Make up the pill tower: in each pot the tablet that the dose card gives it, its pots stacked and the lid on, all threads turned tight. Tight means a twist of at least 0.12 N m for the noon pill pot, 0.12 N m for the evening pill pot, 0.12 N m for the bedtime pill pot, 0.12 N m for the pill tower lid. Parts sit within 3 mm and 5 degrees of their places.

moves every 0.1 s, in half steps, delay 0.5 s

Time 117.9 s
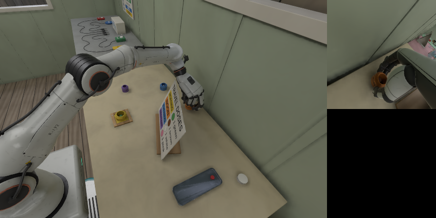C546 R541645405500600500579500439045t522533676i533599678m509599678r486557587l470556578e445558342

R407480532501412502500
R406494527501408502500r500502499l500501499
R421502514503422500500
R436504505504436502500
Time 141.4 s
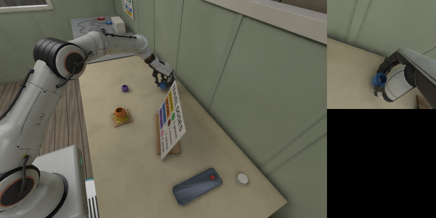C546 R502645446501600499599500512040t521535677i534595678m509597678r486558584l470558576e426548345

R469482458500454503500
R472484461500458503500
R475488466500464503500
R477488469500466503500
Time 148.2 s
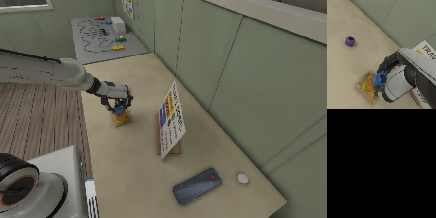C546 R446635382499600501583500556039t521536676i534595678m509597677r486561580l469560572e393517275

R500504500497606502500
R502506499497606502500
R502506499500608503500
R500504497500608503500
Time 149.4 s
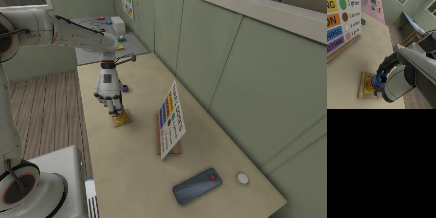C546 R447635382502600500485500401039t522535676i534595678m509597677r486561580l469560572e414530328

R500504497503536500500
hold
hold
R500500497t501511498i499494499m500495499
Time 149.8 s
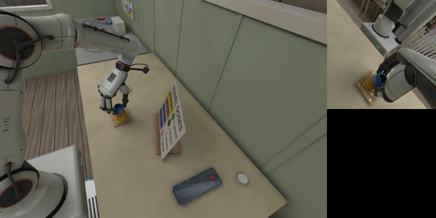C546 R447636381501600499427500432039t522535676i534595678m509597677r486561580l469560572e420530326

Rt500505500i499498500m500498500
R500500497t500499500i500501500m500500499
R500500497500498500500t500499500m500501500
R500500497500484500500t500498500i500502500m500502500
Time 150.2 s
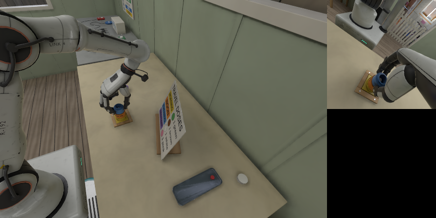C546 R447636381500600499410500456039t522535676i534595677m509597677r486561580l469560572e422529322

R500500497500466500500t500498500i500502500m500502500
R500498500500444500500t500496500i500505500m500505500r500500501l500500501
R500498500500424500500t500495500i500506500m500505500r500500504l500500504
R500498500499406498500t500497500i500505500r500497508l501497507
R499498498499396498500r500498505l502495506
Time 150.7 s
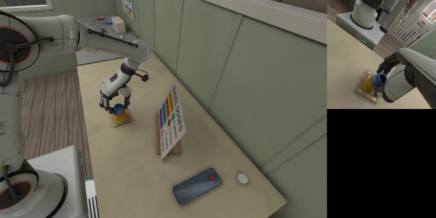C546 R447635381500600500412500452043t522533677i534597678m509598677r486561580l469560572e422529323

R497498500499394498500i500501500r500498507l501498506
R498496501498394497500r500498506l501499505
R498496501499392496500l501500503
R497496500500394497500r500500503l500500502
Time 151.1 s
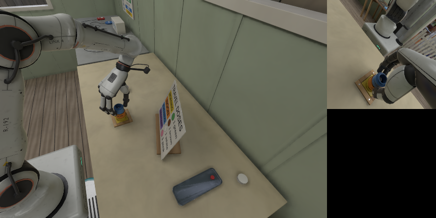C546 R447635381499600501451500413054t522528677i534603678m509604677r486560584l469558577e418530327

R497496500499394498500l500500501
R497496500500392497500r500500501
R497496500500392497500
R498496497500392497500
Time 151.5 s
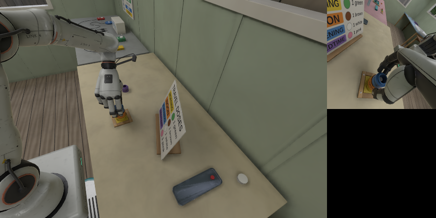C546 R447635382499600500529501404055t522528677i534604678m509604677r486557592l470555583e408526322

R498496497502394499500t499500500
R498496497502400499500
R498496497503412498500
R498496497504422499500
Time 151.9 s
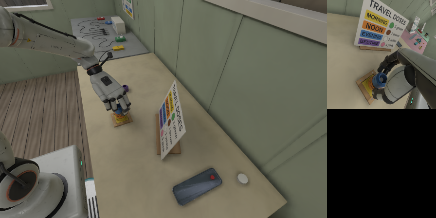C546 R447635382499600499589500455055t522528677i534604678m509604677r486557594l469555584e400519305

R499496496503430500500
R499496496503442500500
R499496496503458500500
R500496497503464500500
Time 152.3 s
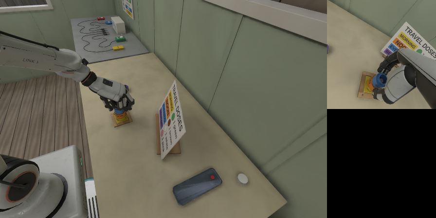C546 R446635382500600498596500529055t521528677i534604678m509604677r486557594l469555584e396517283

R502496499503466500500
R502498496503470500500
R502498496503474500500
R502498499503476500500
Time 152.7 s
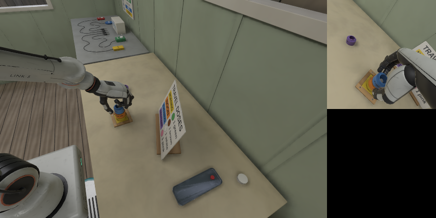C546 R446635382500600498574501567055t521528677i534604678m509604677r486557594l469555584e393517274

R502498499502476499500
R500498497500476500500
R500498497501476502500
R502498499501474502500
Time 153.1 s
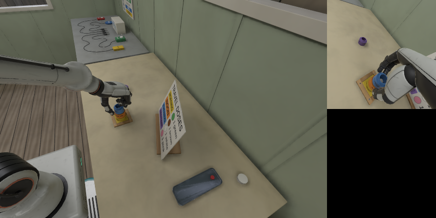C546 R446635381500600499556501583055t521528677i534604678m509604677r486557594l469555584e391518273

R502498499500472500500
R500500497500472500500
R500500497501468502500
R500498497501460502500
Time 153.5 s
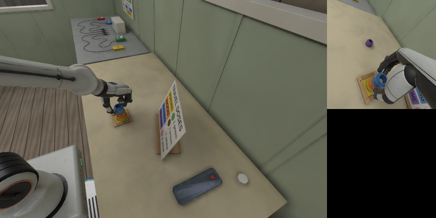C546 R446635381500600499542500591055t521528677i534604678m509604677r486557594l469555584e390517274

R502498499500456500500
R502498499500454500500t500503500i500498500m500498500
R500500497498454501500t500505500i500496500m500496500
R500500497500458503500t500505500i500496500
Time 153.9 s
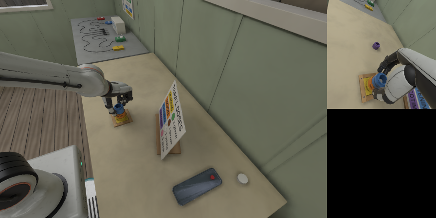C546 R446635381500600500518500598055t521528677i534604678m509604677r486557594l469555584e391517278

R502500496500476503500t500504500i500496500m500496500
R502500496498492501500t500499500i500496500m500496500
Rt500499500i500496500m500496500
R499500498500502500500i500496500m500501500
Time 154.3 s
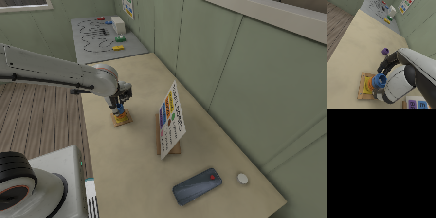C546 R446635382501600500484500599050t521531677i534602678m509602677r486557594l469555584e396517284

R499500498500516500500i500496500
R500500497500534500500i500496500
R499500498500542500500t500504499i499500500m500499500
R499500498502546499500t501510498i499498499m500496499r500500497l501501498
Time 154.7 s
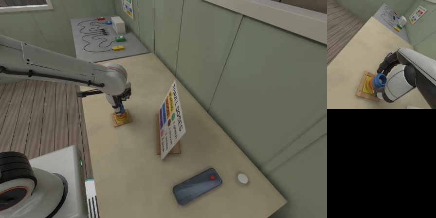C546 R446635381500600500473500596044t521532677i534597678m509598678r486557594l469555584e399517287

R500500497502546499500t501515497i499495498m500493498r500500496l501501496
R500500497502542499500t501515497i499493498m500493498r500500496
R499500498499534498500i499492498m500492498r500500496l501501496
R499498498499530498500r500500496l501501497
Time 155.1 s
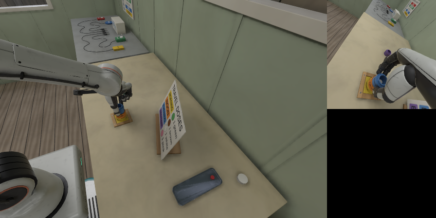C546 R446635382500600499490501599043t521532677i534593678m509599678r486557594l469555584e397517285

R502500499500528500500r500501496l501501497
R502500499502528499500r500501496l500501497
R499500498499526498500
R499500498499524498500r500501496l500501497
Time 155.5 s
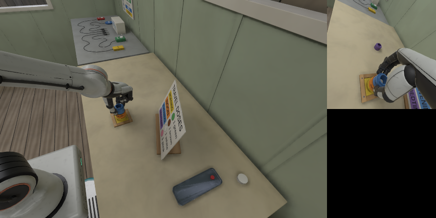C546 R446635382499600500525501597038t521536676i534593677m509598677r486557589l470556580e391517277

R500500497500524500500
R500500497500524500500r499501497l500501497
R502500499500524500500
R502500499498528501500r499502498
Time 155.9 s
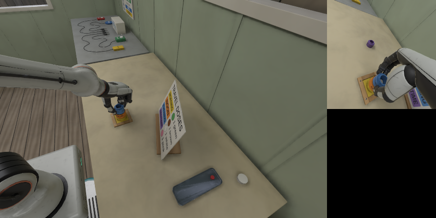C546 R446635382500600500545500589038t521536676i534593677m509598677r486558584l470558576e390517274

R500500497498532501500
R500502497500534500500
R502502499499538498500
R502502499497552500500
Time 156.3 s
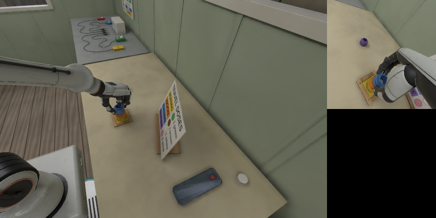C546 R446635382500600500559500581038t521536676i534593677m509598677r486559580l469559573e390518273

R502502499500566500500
R502504499500576500500
R500504500498588501500
R500504500497600502500
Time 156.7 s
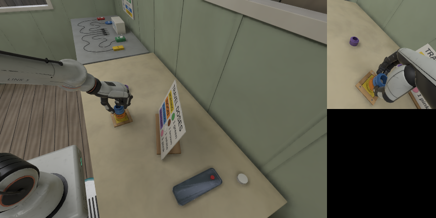C546 R446635382500600500579500561038t521536676i534593677m509598677r485560579l469559572e393517274

R500504497497602502500
R500504497497606502500
R499504498497608502500
R499504498498610504500
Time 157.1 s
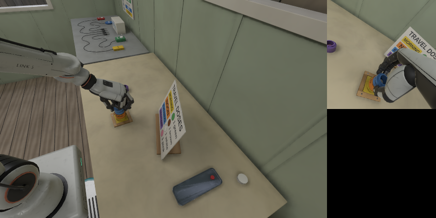C546 R447635382500600502600500508038t521536676i534593677m509598677r485560579l469559572e397517287

R499504496499606506500
R499504496499608506500
R498504497501608504500
R498504497501610504500
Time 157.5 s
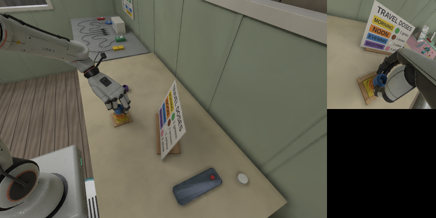C546 R447635382502600501582499442038t521536676i534593677m509598677r485560579l469559572e400519305

R496504498501610504500
R496504498504604505500
R496502498504596505500
R497502500504584505500
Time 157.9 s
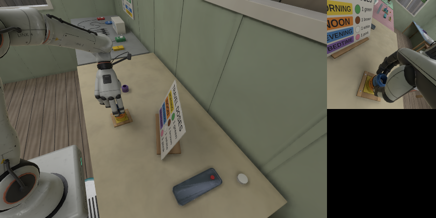C546 R447635382502600500514500401038t521536676i534593677m509598677r485560579l469559572e408526323

R496502501505566504500
R496502501504546502500
R497502502504524502500t506514497i498495499m499491497r500501500
Rt509514497
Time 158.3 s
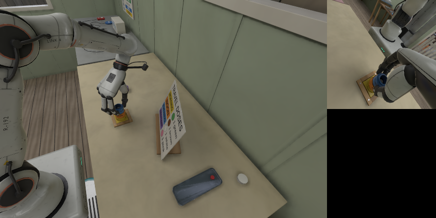C546 R447636381502600498431500427038t521536676i534592677m509598677r485560579l469559572e420530326

Rt510514498
hold
Rt507511498i499497499m499493498
R495500504t502504500i500499500m500498500
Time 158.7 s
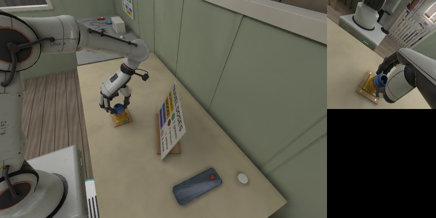C546 R447636381501600498411500455037t516536675i534591677m510598677r486560579l469559572e422529323

R497498502503504500500t499500500i500501500m500501500
R497496502t499499500i500501500m500501500
R498492501t499499500i500502500m500502500
R498476501t500498500i500502500m500502500
R500460500501498502500t501495500i500508500m500506500r500499502l500499502
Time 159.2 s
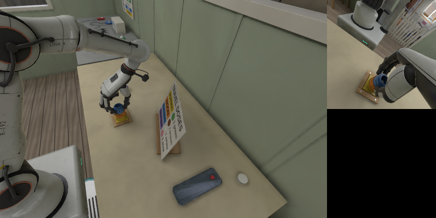C546 R447635381500600499411500455038t518535676i534591677m510598677r486561580l469559572e422529322

R499454506501488502500t503494500i499510500m500504500r500500505
R498460514500472500500t503496500i499509500r500498505l501497507
R497474532500444500500t503499500m499500500r500497509l501499504
R496488545500418500500r500498507l502497505
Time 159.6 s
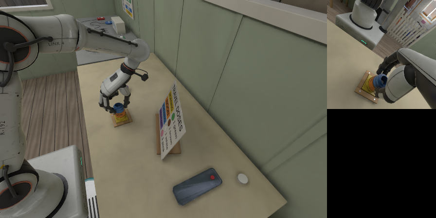C546 R447634381500600499410500456043t517533676i534594677m510600678r486561580l469559572e422529322

R496498552499408498500r500499507l501498504
R495500554499406498500r500500503l501498504
R495502554499406498500i500500501r500500502
R495506554499404498500l500501502
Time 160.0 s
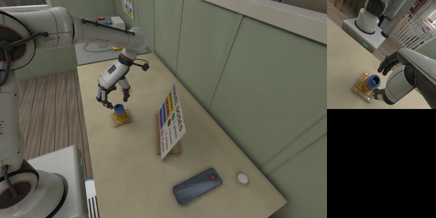C546 R447625384500600500418500442056t520528676i533604677m510605678r486559585l469557577e420528322

R495508554500404497500
R496510552500404497500
R496510552500404497500l500500501
R495512554502402499500
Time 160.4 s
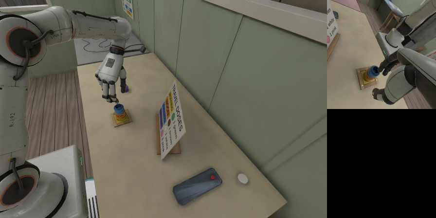C546 R446625397499600500482500402056t521528676i533606678m509605678r486557593l470554583e415535335

R495514554502404499500
R495514554503404498500
R496514552504406499500
R495516551504406499500
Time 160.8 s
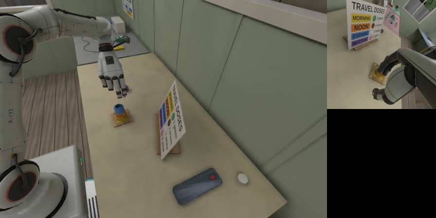C546 R446627407499600499544500410056t521528676i533605678m509605678r486557593l470555584e408535337

R495518551504404499500
R494518552503406500500
R496518548503412500500
R497516540504424499500
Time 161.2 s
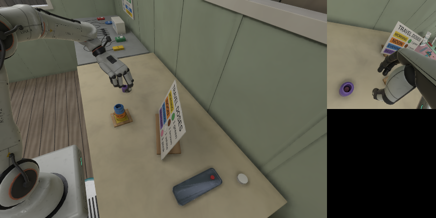C546 R445630419500600498592500462056t521528676i533605678m509605678r486557594l469555585e402531332

R499510528507444500500
R500504520506460501500
R499502508504480499500
hold
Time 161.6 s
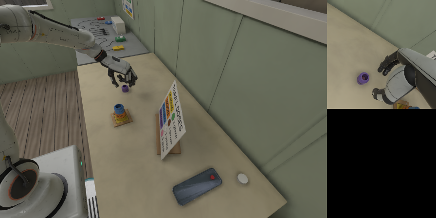C546 R444635432500600497592501538056t521528676i533605678m509605678r486557594l469555585e402526324

R499498498
R502498499501500502500
hold
hold
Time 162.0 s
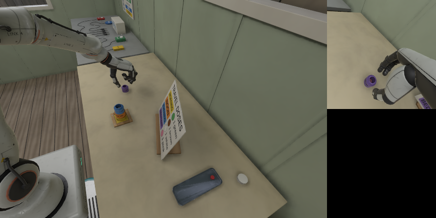C546 R444637437501600499576500565056t521528676i533605678m509605678r486557594l469555585e404525322

R497504502i500499499
R493514508i500499499
R494526512i500499500
R494534512t501502500i500499500m500498500
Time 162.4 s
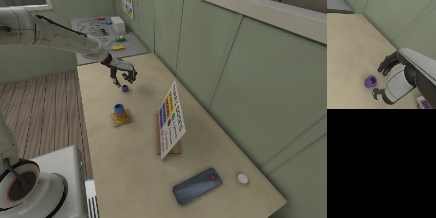C546 R444637437500600500576500565056t521528676i533605678m509605678r486557594l469555585e404525322

R496538505t501504500i500497500m500496500
R497538500t500504500i500496500m500496500
R499528496t500504500m500496500
R499516498t500503500i500497500m500496500
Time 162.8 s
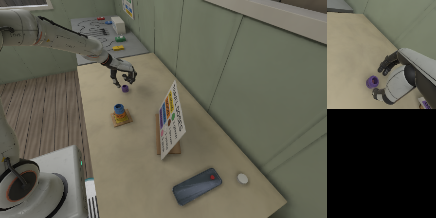C546 R443641439500600500576500565055t521528676i533604678m509605678r486557594l469555585e404526325

Rt500503500i500496500m500496500
Rt500503500m500496500
R500498497t500503500i500496500m500496500
Rt500503500i500496500m500496500
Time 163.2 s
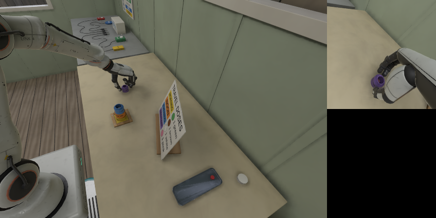C546 R442648440500600499576501565048t521532676i533601678m509601678r486557594l469555585e405528328

Rt500499500i500496500m500501500
Rt499500500i500501500m501500500
R499496498t500505499i500500499m500498499r500500499l501501499
R500486497500498500500t501510498i500498499m500495499r500500496l501501496
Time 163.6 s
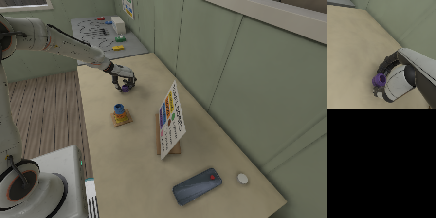C546 R442650440500600500576500565039t522535676i533596678m509595678r486557594l469555585e405529329

R501472494500496500500i500497500
R503462480500482500500i500496500r500500496l501501496
R505460466500468500500m500495498r500500496l501501496
R508466460500466500500t500509499i499495499m500494498r500500496
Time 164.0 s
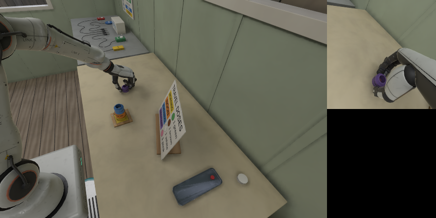C546 R442650440500600500576500565038t521535676i533595678m509595678r486557593l470555584e405529329

R507474462501468502500t500510498r500501496l500501497
R507480465501468502500t500512498i499495499m499493498r500501496l500501497
R506480468500470500500r500501496l500501497
R505482469498472501500r499501496l500501497
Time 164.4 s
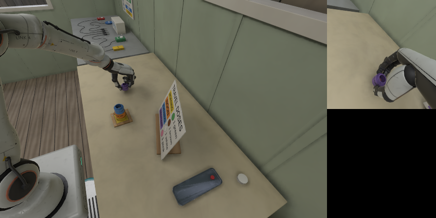C546 R443643437500600499567500574036t522537676i534594678m509594678r486557588l470557579e405525322

R505484469500474503500
R506484471501474502500m500494498r499502498
R506486471500474500500
R507484472498474501500
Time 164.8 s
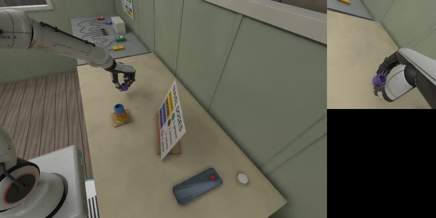C546 R444638429501600500547500588035t521537676i533594678m509594678r486558583l470558575e406522312

R507484470500474503500
R505482466500470503500
R506482461498466501500
R508482460498462501500
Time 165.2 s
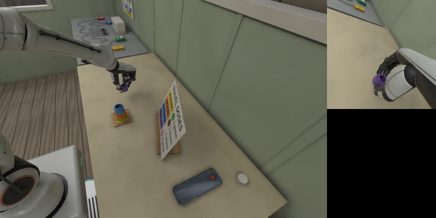C546 R445636424501600500531500595035t521537677i533594678m508594678r486559580l469559573e406520308

R508480454500456503500
R511476447500448503500
R512474442500444503500
R512476432498438501500
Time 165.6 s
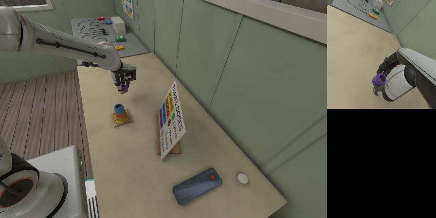C546 R446632417501600500506500600035t521537677i533594678m509594678r486560580l469559573e406519303

R513474423497428502500
R515476422495426504500
R517478425494430502500
R512484439494444502500
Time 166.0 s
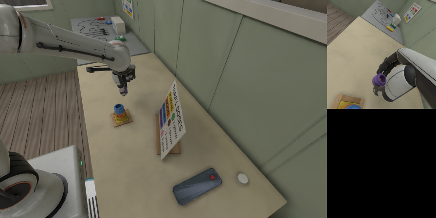C546 R448628408501600501474500596035t521537677i533594678m509594678r486560580l469559573e408519300

R508490454492458503500
R504494472492476503500
hold
hold
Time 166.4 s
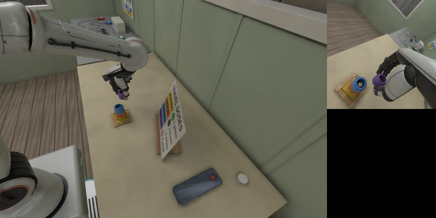C546 R452622391502600503425499566035t521537677i533594678m509594678r486560580l469559573e413520301

hold
hold
hold
hold
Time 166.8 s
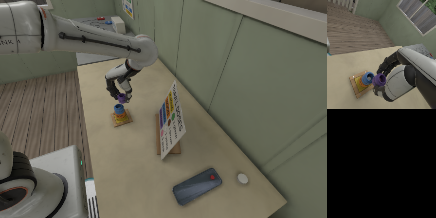C546 R453620385500600501413500549035t521537677i533594678m509594678r486560580l469559573e416521303

R500500497
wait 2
R499500496
R494502495
R490504493
